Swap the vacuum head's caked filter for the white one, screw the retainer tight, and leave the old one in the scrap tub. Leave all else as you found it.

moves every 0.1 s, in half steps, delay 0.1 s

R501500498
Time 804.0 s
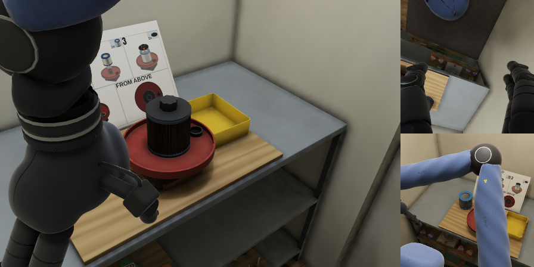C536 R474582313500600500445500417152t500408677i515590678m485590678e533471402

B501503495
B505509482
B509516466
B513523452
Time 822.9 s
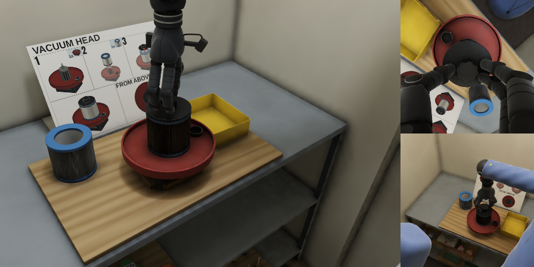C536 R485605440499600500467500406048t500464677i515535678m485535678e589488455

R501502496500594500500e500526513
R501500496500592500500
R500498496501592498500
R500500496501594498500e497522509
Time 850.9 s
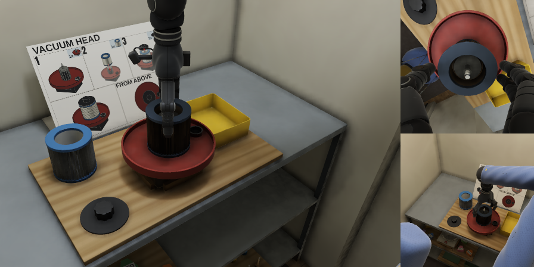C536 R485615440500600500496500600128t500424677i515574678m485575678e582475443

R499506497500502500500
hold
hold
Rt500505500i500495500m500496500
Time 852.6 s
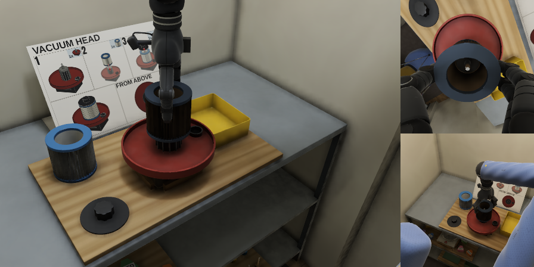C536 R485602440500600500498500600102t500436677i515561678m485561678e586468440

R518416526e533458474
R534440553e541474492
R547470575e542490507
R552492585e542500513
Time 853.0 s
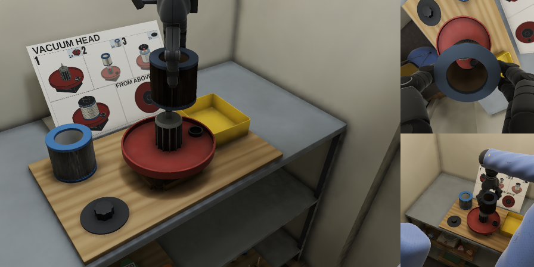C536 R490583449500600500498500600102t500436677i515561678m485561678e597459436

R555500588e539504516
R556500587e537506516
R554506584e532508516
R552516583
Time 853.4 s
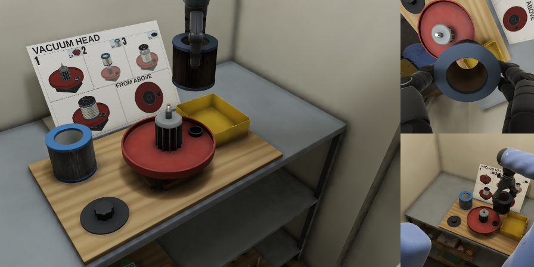C536 R501583466500600499498501600102t500436677i515561678m485561678e604460439

R548536577e529536538
R542558566503502499500e527558555
R531578548503504499500e514560550
R521592529500504500500e509568550
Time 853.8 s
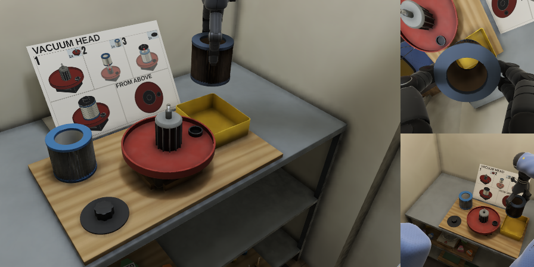C536 R512591484500600500499500600102t500436677i515561678m485561678e611467447

R510588512e507574551
R505576504502502501500e499560538
R501544498
hold
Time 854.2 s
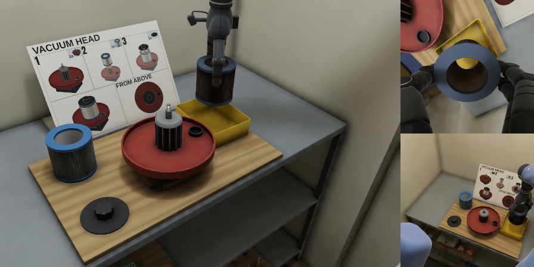C536 R516611489500600499501501600102t500436677i515561678m485561678e613482457

hold
hold
R496526499
R494552498
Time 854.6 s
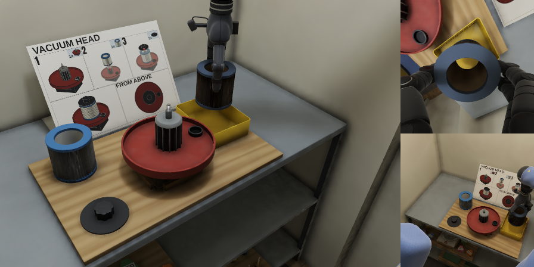C536 R516613489500600500501500600102t500436677i515561678m485561678e612484458

R495572496
R498578495
R500568496
R501548498
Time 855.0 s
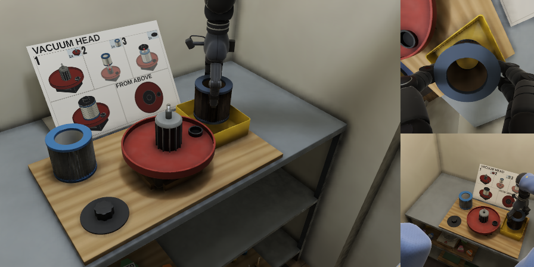C536 R515627489500600500501500600102t500436677i515561678m485561678e609491462

R499532497
R500524496
R501512498
R501502498
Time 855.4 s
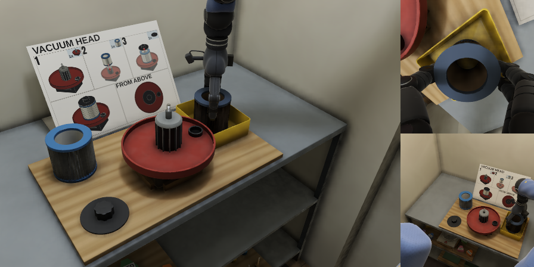C536 R515636489500600500501500600102t500436677i515561678m485561678e608496464

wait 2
Rt500516500i500485500m500487500
Rt500499500i500500501m500500501
Rt500499500i500501500m500501500
R500496496500502500500t500498500i500503500m500503500
R500474496t500497500i500503500m500503500
R501446498500498500500t500493500i500507500m500508500
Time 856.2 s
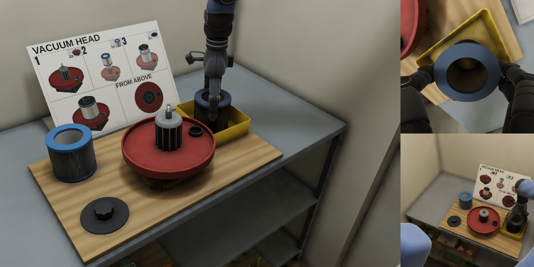C536 R515636489500600500502500600107t500433677i515564678m485563678e608496464

R501420498t500490500i500511500m500511500
R497408497t500493500i500509500e507448475
R490402492e498444470
R480404486i500501500
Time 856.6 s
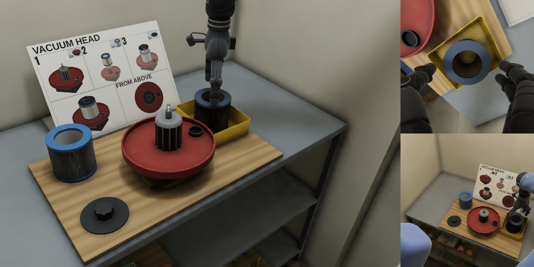C536 R515620489499600500501500600126t500425677i515573678m485573679e611487460

R460416475
R441434463
R426460453
R418482446
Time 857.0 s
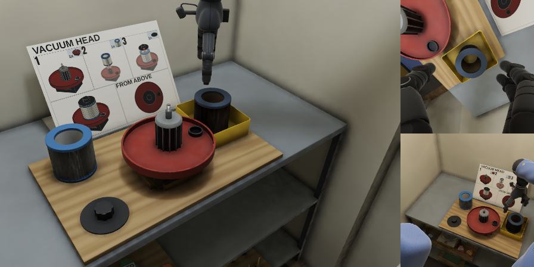C536 R506602484499600500501500600128t500424677i515575678m485574679e607477453

R414494445
R412498444
R412500444
R412500444
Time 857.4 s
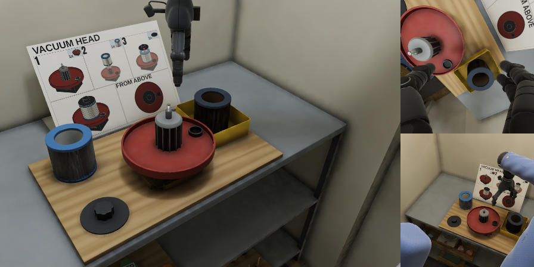C536 R487599473500600500501500600128t500424677i515575678m485574678e590477449

R414500445
R414500445
R414500445
R412502444
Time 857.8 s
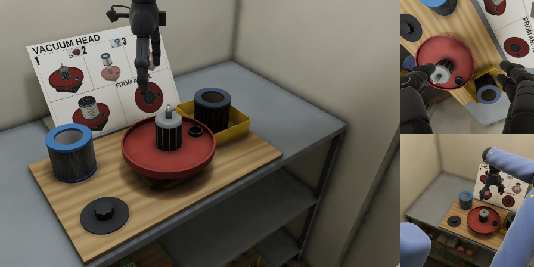C536 R468599461500600500501500600128t500424677i515575678m485574678e573480442

R413500442
R413500442
R414504445
R414508445
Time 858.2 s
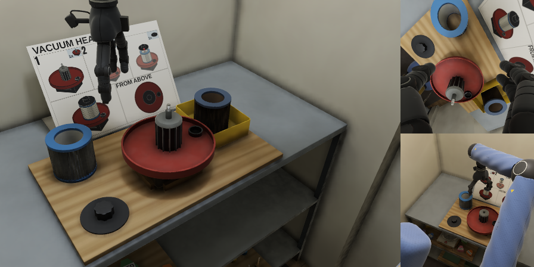C536 R445599447500600500501500600128t500424677i515575678m485574678e550485430

R415520447
R422536450
R437560458
R453576470
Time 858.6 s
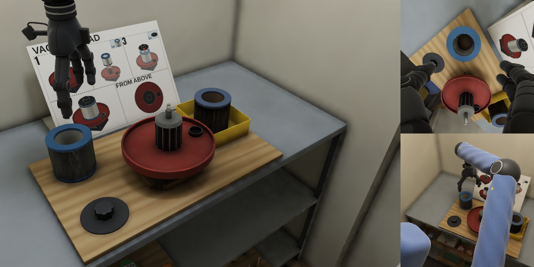C536 R429604437501600499501501600128t500424677i515575678m485574678e537491421

R475582482
R490574492
R501544498
R503514499
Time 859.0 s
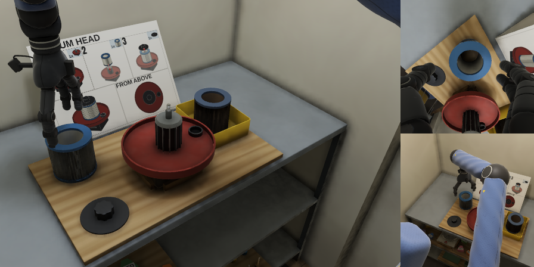C536 R422620433501600500501500600128t500424677i515575678m485574678e529502420

hold
R501500498
hold
hold
R503500499
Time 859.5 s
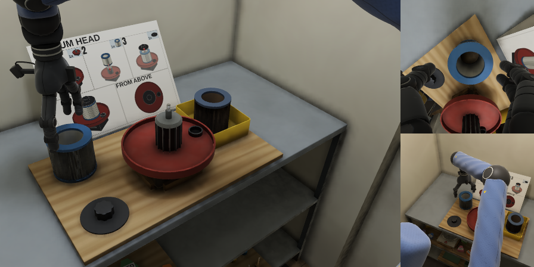C536 R422622433500600500501500600128t500424677i515575678m485574678e529503420

R504500501
hold
hold
hold
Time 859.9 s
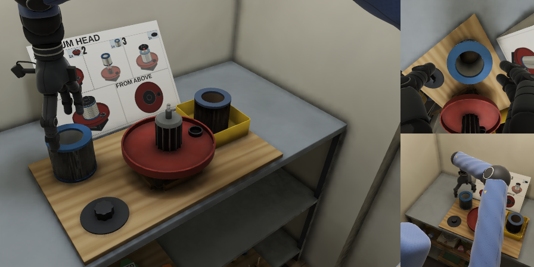C536 R422622434500600500501500600128t500424677i515575678m485574678e529503421

R501522503
R504544508
R502556505
R502554501
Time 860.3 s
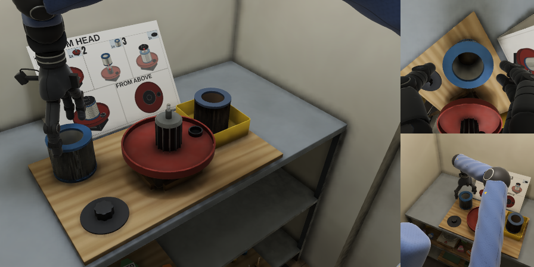C536 R423629435500600500501500600128t500424677i515575678m485574678e528506422

R501546496
R501532498
R501516498
hold
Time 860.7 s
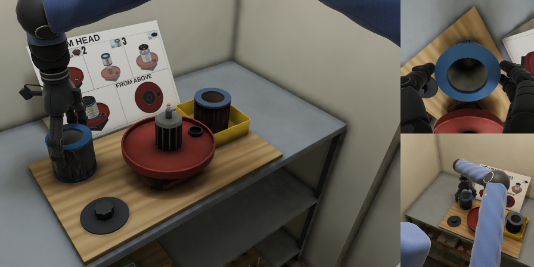C536 R422637435500600500501500600128t500424677i515575678m485574678e527512423

hold
hold
Rt500509500i500493500m500493500
Rt500513500i500489500m500489500
R501500498500502500500i500489500m500489500
